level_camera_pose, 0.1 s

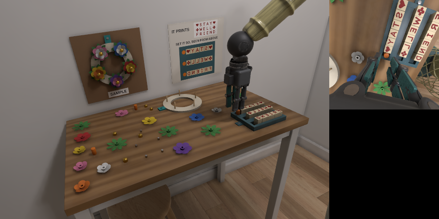R 247 387 739, -1 100 0, 38 1 -93, 27. Base. Camera 1235, -4 46 89, 100 9 0
R562597435499600500538501407027 B500500500

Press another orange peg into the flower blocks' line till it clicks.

R554589438496600499528500404027
